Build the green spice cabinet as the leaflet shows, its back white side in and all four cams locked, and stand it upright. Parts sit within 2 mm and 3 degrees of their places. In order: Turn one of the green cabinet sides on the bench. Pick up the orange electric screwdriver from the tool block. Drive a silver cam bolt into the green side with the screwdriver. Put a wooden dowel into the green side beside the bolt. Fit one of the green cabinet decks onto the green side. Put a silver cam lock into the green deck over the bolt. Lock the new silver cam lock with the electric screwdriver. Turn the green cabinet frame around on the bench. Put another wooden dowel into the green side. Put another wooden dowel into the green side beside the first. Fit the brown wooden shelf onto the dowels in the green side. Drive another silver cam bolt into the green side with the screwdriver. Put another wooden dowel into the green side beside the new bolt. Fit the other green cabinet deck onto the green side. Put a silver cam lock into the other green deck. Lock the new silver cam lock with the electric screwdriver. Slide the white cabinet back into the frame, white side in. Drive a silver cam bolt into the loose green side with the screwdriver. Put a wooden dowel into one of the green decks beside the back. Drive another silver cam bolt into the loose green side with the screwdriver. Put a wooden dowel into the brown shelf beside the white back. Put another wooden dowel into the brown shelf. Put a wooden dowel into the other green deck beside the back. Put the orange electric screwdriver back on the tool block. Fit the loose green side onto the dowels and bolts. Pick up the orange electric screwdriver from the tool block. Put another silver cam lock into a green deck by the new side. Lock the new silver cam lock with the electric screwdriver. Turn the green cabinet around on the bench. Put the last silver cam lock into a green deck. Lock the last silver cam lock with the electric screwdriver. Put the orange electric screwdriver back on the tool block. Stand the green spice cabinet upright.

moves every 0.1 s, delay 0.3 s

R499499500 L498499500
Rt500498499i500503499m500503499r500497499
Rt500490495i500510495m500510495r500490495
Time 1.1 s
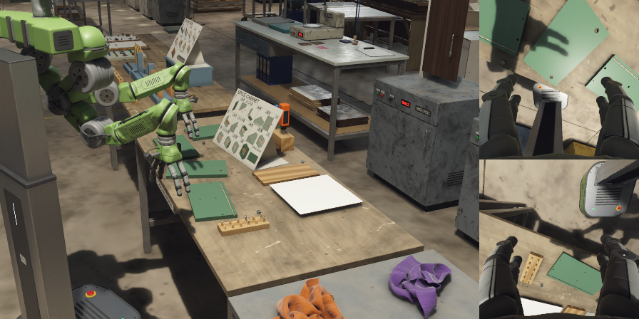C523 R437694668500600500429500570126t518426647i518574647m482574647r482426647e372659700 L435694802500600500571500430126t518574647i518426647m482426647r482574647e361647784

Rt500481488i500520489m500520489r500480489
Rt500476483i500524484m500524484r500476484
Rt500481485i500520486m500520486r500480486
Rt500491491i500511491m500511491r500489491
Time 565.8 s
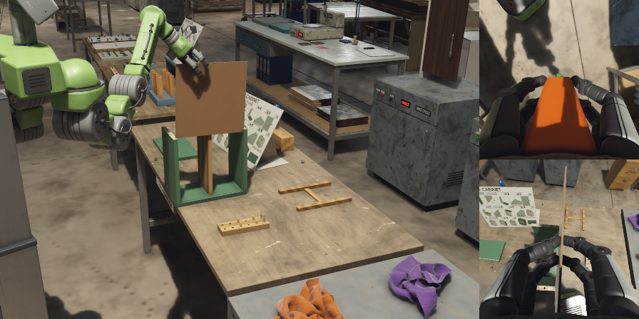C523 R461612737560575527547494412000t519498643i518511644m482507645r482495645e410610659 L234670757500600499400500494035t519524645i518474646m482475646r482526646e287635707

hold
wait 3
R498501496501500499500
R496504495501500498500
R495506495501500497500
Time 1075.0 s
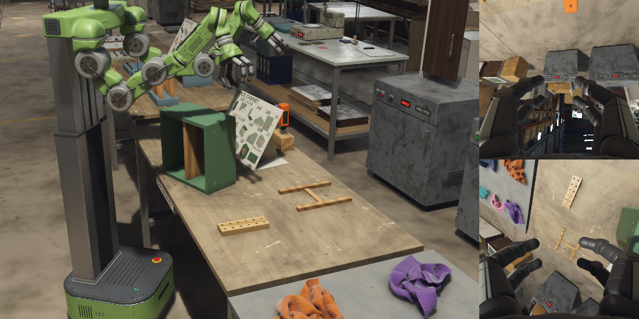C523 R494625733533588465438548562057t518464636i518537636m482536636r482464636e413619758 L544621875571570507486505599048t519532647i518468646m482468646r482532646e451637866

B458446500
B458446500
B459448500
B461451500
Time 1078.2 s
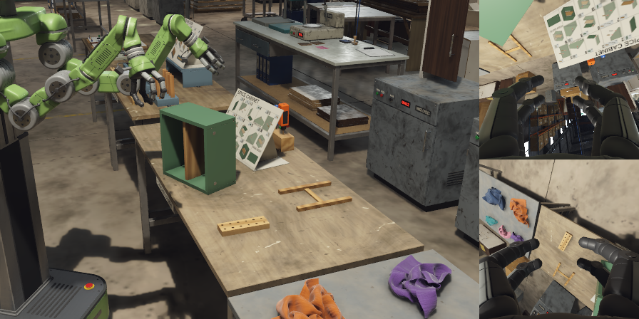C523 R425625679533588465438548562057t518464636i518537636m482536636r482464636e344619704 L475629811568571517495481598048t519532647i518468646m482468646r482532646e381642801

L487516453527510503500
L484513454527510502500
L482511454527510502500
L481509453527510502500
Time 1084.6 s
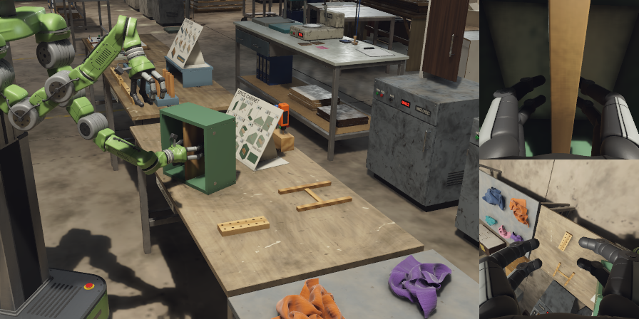C523 R425625679533588466438548562057t518464636i518537636m482536636r482464636e344619705 L452708790571500570570500429041t519529647i518471646m482471646r482529646e344682783

Lt500495500i500505500m500504500r500495500
Lt500495500i500505500m500504500r500495500
Lt500495500i500505500m500504500r500496500
Lt500495500i500505500m500504500r500496500
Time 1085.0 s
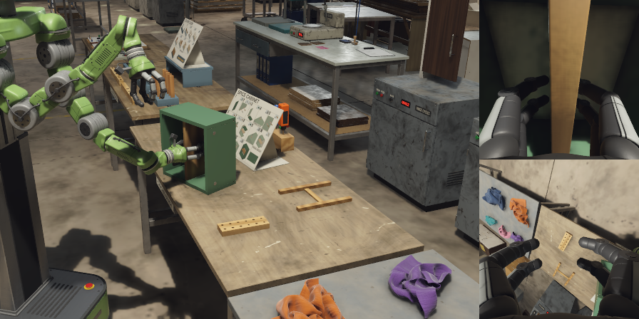C523 R425625679533588466438548562057t518464636i518537636m482536636r482464636e344619705 L452707790571500570570500429030t519522647i518477646m482476646r482523646e344682783

Lt500495500i500505500m500504500r500496500
Lt500497500i500505500m500504500r500496500
Lt500500499i500505500m500504500r500495500
Li500505500m500504500r500495500
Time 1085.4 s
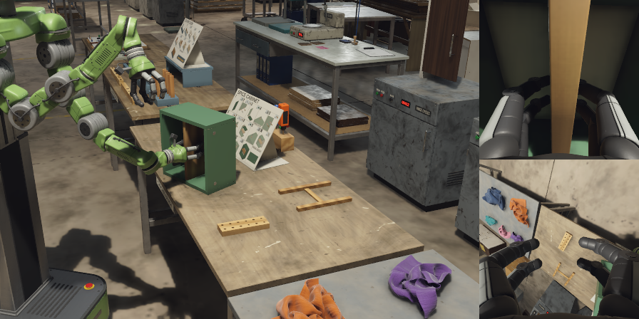C523 R425625679533588466438548562057t518464636i518537636m482536636r482464636e344619705 L452708790571500570570500429018t519517647i518483646m482481646r482518646e344682783

Li500500499m500504500r500501500
Li500499499m500504500r500501499
Lm500504500
Li500501500m500501500r500497499
Lt500488495i500518493m500517492r500480492
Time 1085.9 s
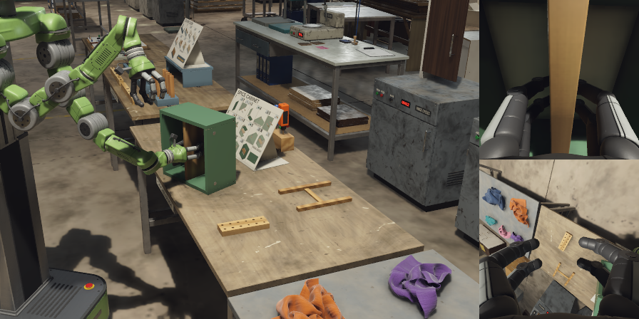C523 R425625679533588466438548562057t518464636i518537636m482536636r482464636e344619705 L452707790571500570570500429014t519517646i518486647m482486646r482516647e344682783

Lt500476489i500533482m500532481r500465482
Lt500470483i500540472m500541471r500457472
hold
hold
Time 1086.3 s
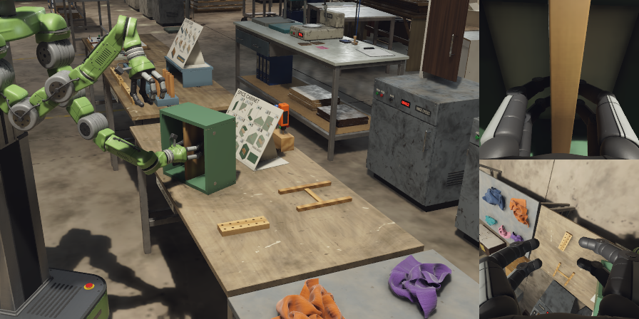C523 R425625679533588466438548562057t518464636i518537636m482536636r482464636e344619705 L452707790571500570570500429011t519515646i518488646m482488646r482515646e344682783

Lr500459473
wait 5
L498496500
L498494500
L498491499
L497488499
L497485499
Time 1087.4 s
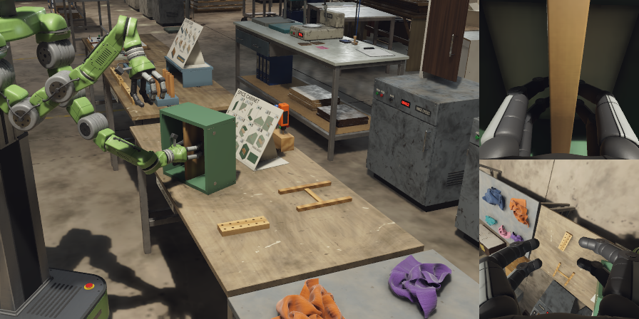C523 R425625679533588466438548562057t518464636i518537636m482536636r482464636e344619705 L452707790571500570570500429009t519514645i518489645m482489646r482514646e344682783

L498483498
hold
hold
L499487498
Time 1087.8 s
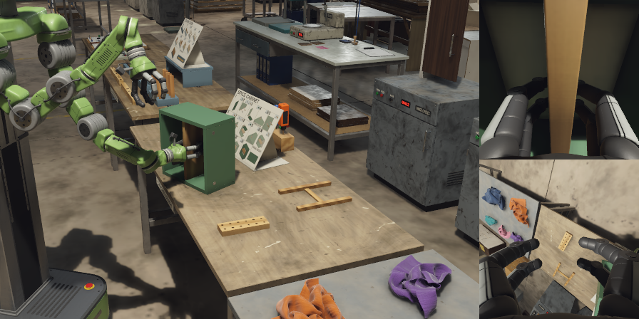C523 R426626680533588465438548562057t518464636i518537636m482536636r482464636e344619705 L451707790571501571571501429009t518514645i518489645m482489646r482514646e342683784

hold
hold
hold
hold
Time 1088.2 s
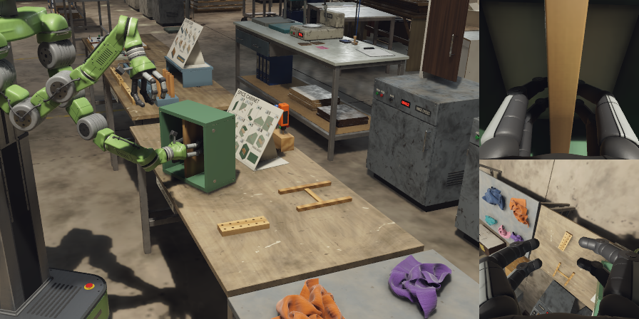C523 R426625680533588465438548562057t518464636i518537636m482536636r482464636e344619705 L452704790571501571571500429009t518514645i518489645m482489646r482514646e342683784

hold
hold
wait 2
R494498498
R493498498
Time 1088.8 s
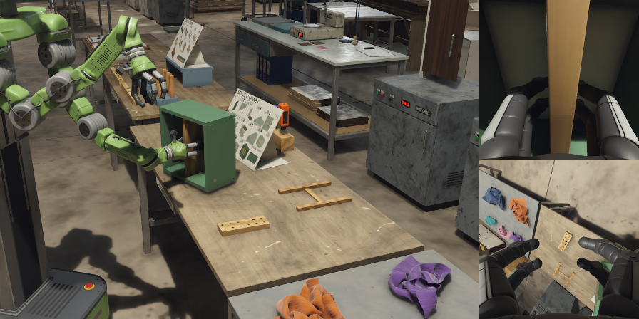C523 R426625680533588465438548562057t518464636i518537636m482536636r482464636e344619705 L452704790571501571571500429009t518514645i518489645m482489646r482514646e342682784

hold
hold
hold
L497490499498500497500
L497486499496500495500
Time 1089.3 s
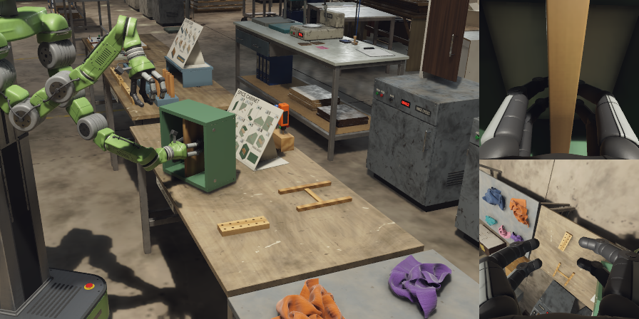C523 R425625679533588465438548562057t518464636i518537636m482536636r482464636e343619705 L452704790571501571571500429009t518514645i518489645m482489646r482514646e342682784

L497481499494500493500
L497479499492500490500
L497478499491500489500
L498478500490500489500
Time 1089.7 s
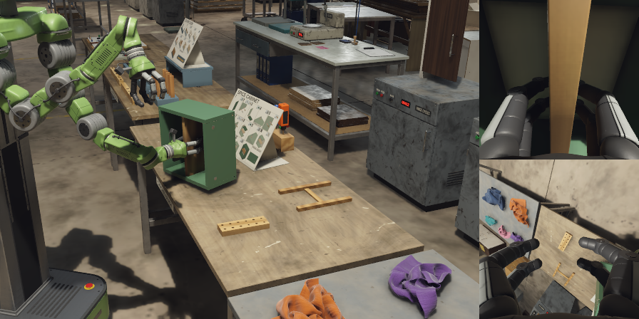C523 R425625679533588465438548562057t518464636i518537636m482536636r482464636e343619705 L452702790571501571570494429009t518514645i518489645m482489646r482514646e342683784

L498479499490500489500
L498481499491500489500
L497483499491500490500
L497483500491500490500
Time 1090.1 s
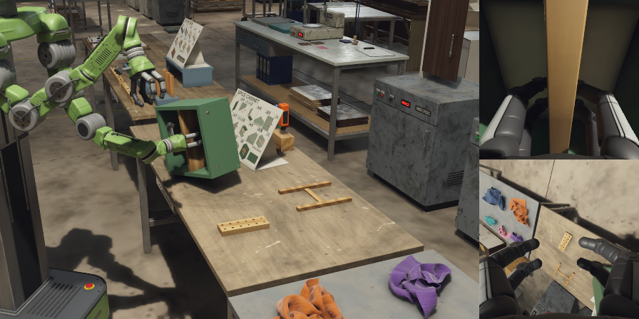C523 R425625679533588465438548562057t518464636i518537636m482536636r482464636e343619705 L452695790571501570568473432009t518513645i518488645m482488646r482513646e341683785

L497484500491500489500
L498486499491500489500
L498487499490500489500
L497488499490500489500
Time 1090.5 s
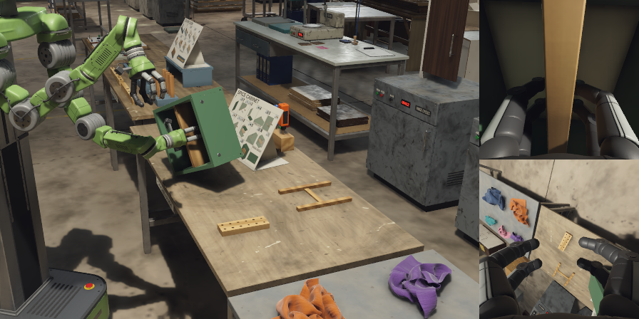C523 R425625679533588465438548562057t518464636i518537636m482536636r482464636e343619705 L452691790571501570563454437009t518513645i518488645m482488646r482513645e340683785

L497490499491500490500
L497492499491500490500
L497493499491500489500
L497494499491500489500
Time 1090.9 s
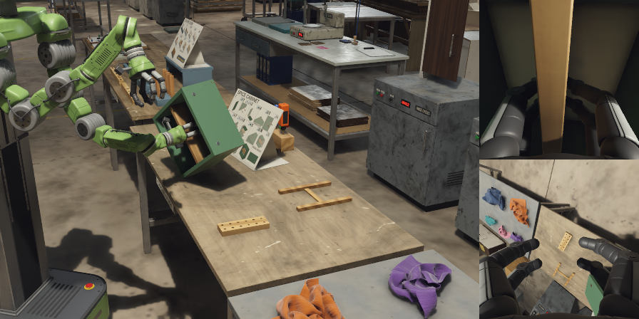C523 R425625679533588465438548562057t518464636i518537636m482536636r482464636e343619705 L452689790571501570554436446009t518511644i518486646m482486646r482511645e340683785

L497495499491500490500
L498496500491500490500t500477487i500544471m500545469r500465475
L497499500491500490500
L497501500491500490500
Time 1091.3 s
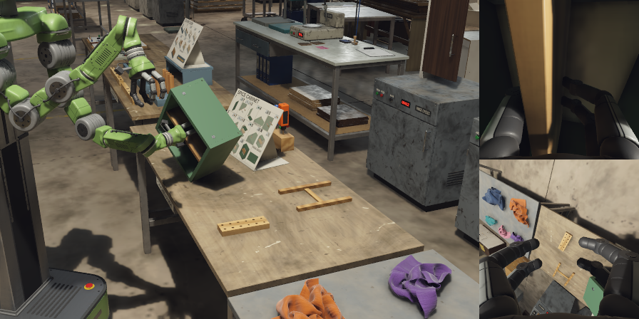C523 R425625679533588465438548562057t518464636i518537636m482536636r482464636e343619705 L452689790571500570543421457009t518509643i518484646m482484647r482509644e340683785

L497502499491500490500
L498503499491500489500
L498505499491500489500
L498506499491499490500
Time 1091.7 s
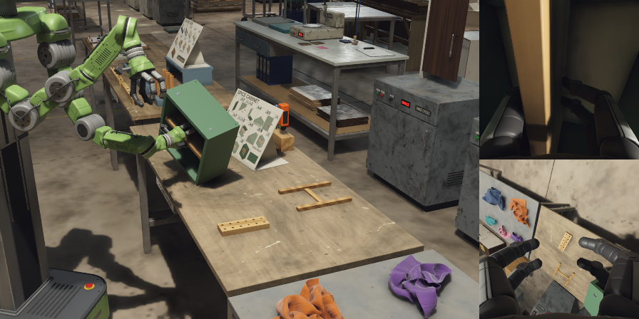C523 R425625679533588465438548562057t518464636i518537636m482536636r482464636e343619705 L452691790571501570531410469009t518509643i518484647m482484647r482508644e340684785

L497507499492499490500
L497508499492500490500
L497508500492500491500
L498508500493500491500
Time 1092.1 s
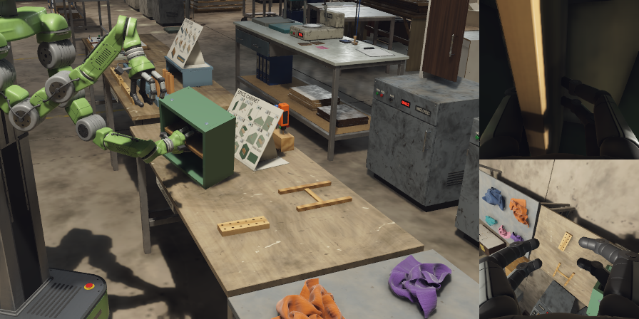C523 R425625679533588465438548562057t518464636i518537636m482536636r482464636e343619705 L452696790571501571516403485009t518508643i518483647m482484647r482508644e341684785

L498506499495500493500
L497504499497500496500
L497503499499500498500
L497505500
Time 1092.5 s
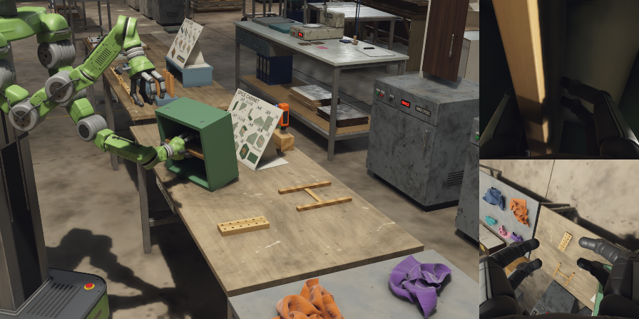C523 R425625679533588465438548562057t518464636i518537636m482536636r482464636e343619705 L452703790571500571503400498009t519507643i518483647m482484647r482508644e342684784

L496505500
L496504500
L497500499t500476485i500543472m500544471r500464474
hold
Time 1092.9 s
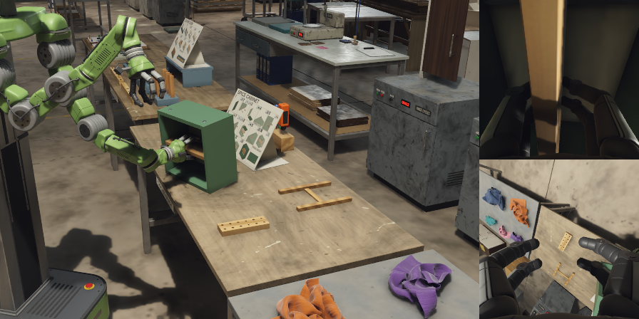C523 R425625679533588465438548562057t518464636i518537636m482536636r482464636e343619705 L452705790571500571500400500009t518509644i518484646m482484647r482509644e343684783

hold
hold
Lt500475484i500542474m500543473r500463473
hold
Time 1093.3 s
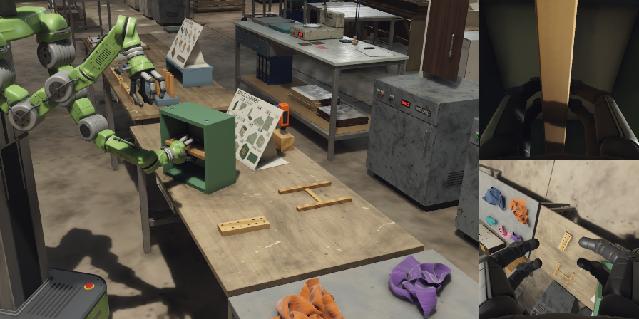C523 R425625679533588465438548562057t518464636i518537636m482536636r482464636e343619705 L452706790571500571500400500009t518510644i518485646m482485646r482510645e343684783

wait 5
R499499499
hold
Lt500475483m500542473r500462472
hold
hold
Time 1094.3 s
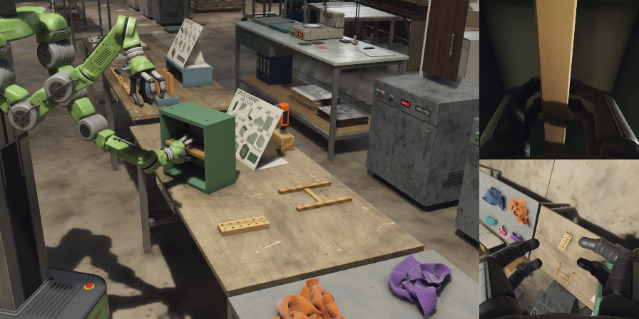C523 R425625679533588465438548562057t518464636i518537636m482536636r482464636e344619705 L452706790571500571500400500009t519510644i518485646m482485646r482510645e343684783

hold
L496500499
L497501499
Li500541475r500462471
L496501499
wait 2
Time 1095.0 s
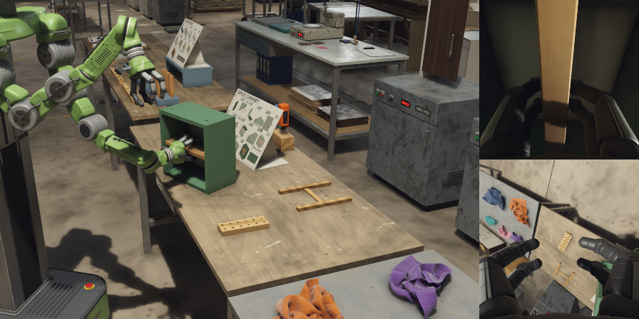C523 R425625679533588465438548562057t518464636i518537636m482536636r482464636e344619705 L452706790571500571500400500009t519510644i518485646m482485646r482510645e344683783

L498495499500500500500
hold
L498496499501500499500
hold
hold
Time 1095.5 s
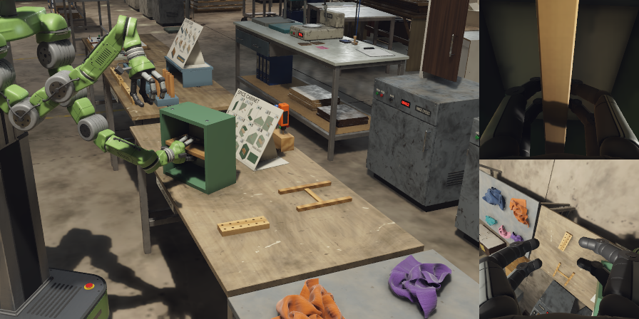C523 R425625679533588465438548562057t518464636i518537636m482536636r482464636e344619704 L452706790571501571500400501009t519510644i518485646m482485646r482510645e343684783

hold
L498495500500500500500
L498495500
hold
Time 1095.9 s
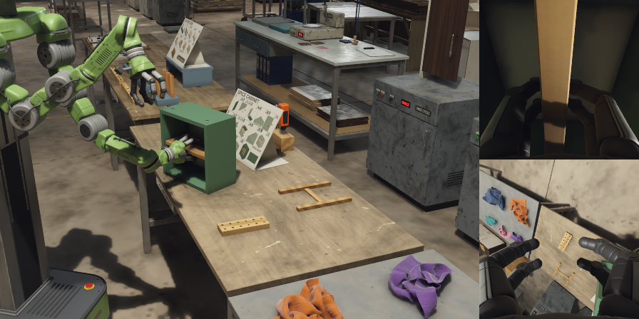C523 R425625679533588465438548562057t518464636i518537636m482536636r482464636e344619704 L452706790571501571500400501009t519510644i518485646m482485646r482510645e343684783

hold
L497498499t500484491i500527488m500528487r500474485
Lt500497499i500505499m500505499r500495498
Lt500501500i500499500m500499500r500501500
Lt500502500
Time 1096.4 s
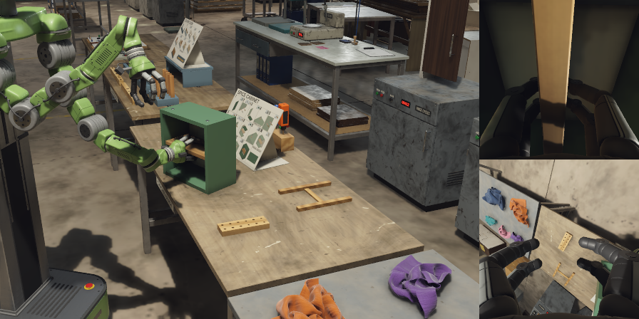C523 R425625679533588465438548562057t518464636i518537636m482536636r482464636e344619705 L453706790571502570501400502009t519510644i518485646m482484646r482509645e343684783

Lt500503500i500501499m500501499r500503500
Lt500503500i500501499m500501499r500503500
Lt500509501i500496499m500496499r500511501
Lt500515502i500489499m500490498r500517501
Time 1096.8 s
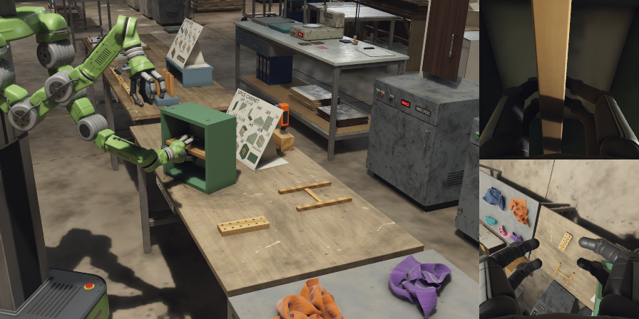C523 R425625679533588465438548562057t518464636i518537636m482536636r482464636e344619705 L452706790571501571500400501015t519511644i518480647m482480648r482510645e343684783

Lt500516502i500486499m500486498r500517501
Li500491500m500491500r500512501
Lt500506501i500497501m500496501
L499500501i500500501
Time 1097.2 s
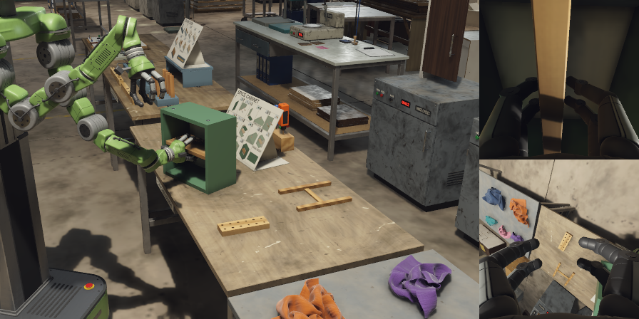C523 R425625679533588466438548562057t518464636i518537636m482536636r482464636e344619704 L452706790571501571500400501028t519520645i518476647m482476647r482519646e343684783

L497501499i500501500m500501500
L492503494501500499500r500501500
R498499500 L485504488
L478502479
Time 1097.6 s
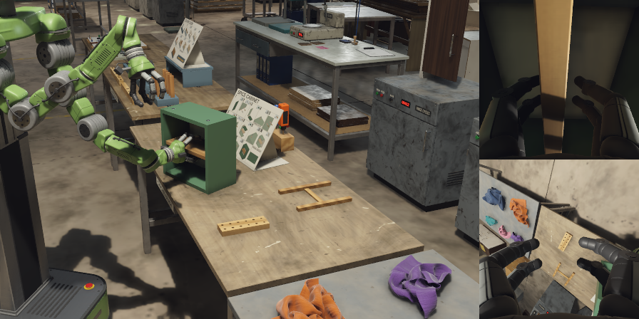C523 R425625679533588466438548562057t518464636i518537636m482536636r482464636e344619704 L452706790571501571500400501048t519531647i518467647m482467647r482531647e343684783

L472500474
L470499471
L469499470
L469499470
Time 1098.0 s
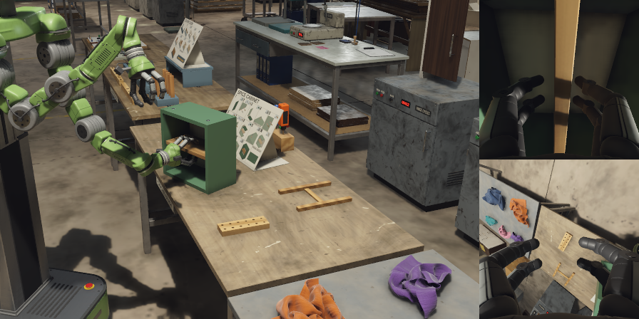C523 R425625679533588466438548562057t518464636i518537636m482536636r482464636e344619704 L446708784571500570500400500047t519532647i518468647m482468646r482532647e341685782

L470499471
L471499472
L474499476
L481499482
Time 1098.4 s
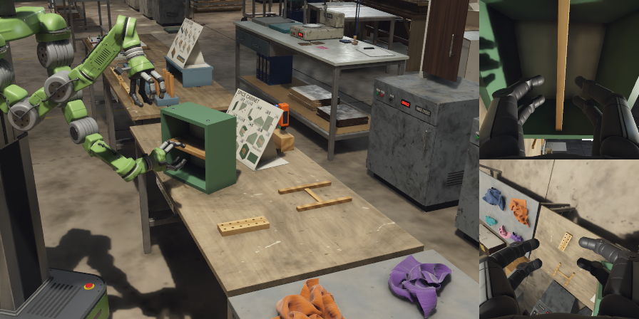C523 R425625679533588466438548562057t518464636i518537636m482536636r482464636e344619704 L433708771571500570500400500047t519532647i518468647m482468646r482532647e335686778

L489499489
hold
hold
hold
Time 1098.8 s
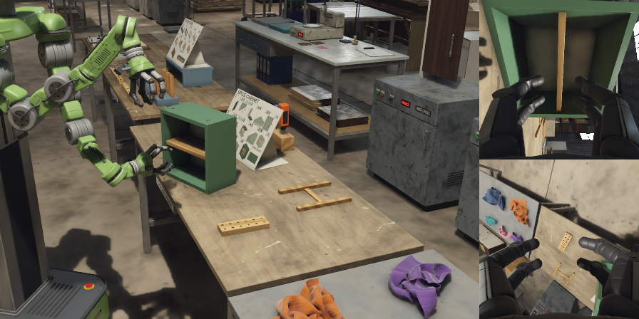C523 R425625679533588466438548562057t518464636i518537636m482536636r482464636e344619704 L422708761571500570500400500047t519532647i518468647m482468646r482532647e332685774

L499499501
hold
hold
hold
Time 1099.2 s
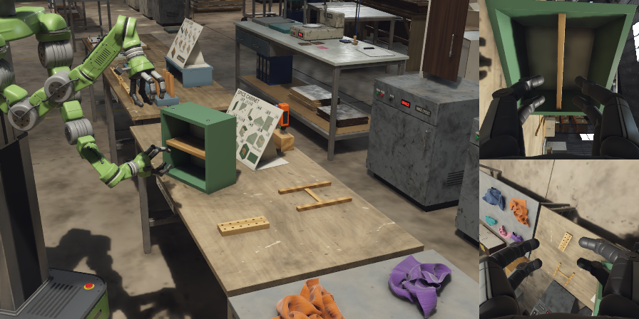C523 R425625679533588466438548562057t518464636i518537636m482536636r482464636e344619704 L422708759571500571500400500047t519532647i518468647m482468646r482532647e332685773

hold
hold
hold
hold
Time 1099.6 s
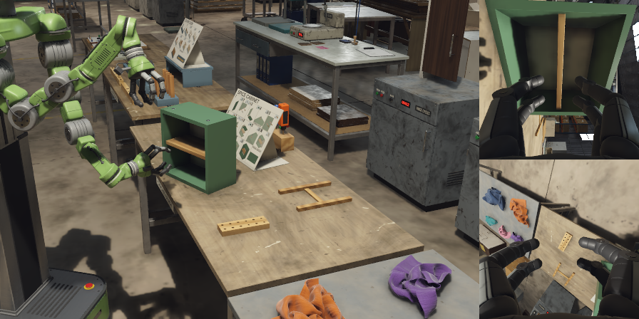C523 R425625679533588466438548562057t518464636i518537636m482536636r482464636e344619704 L421708759571500571500400500047t519532647i518468647m482468646r482532647e332685773

hold
hold
hold
hold
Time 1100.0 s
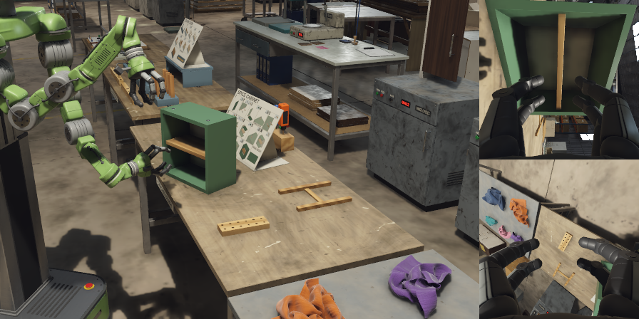C523 R425625679533588466438548562057t518464636i518537636m482536636r482464636e344619704 L421708759571500571500400500047t519532647i518468647m482468646r482532647e332685773

done
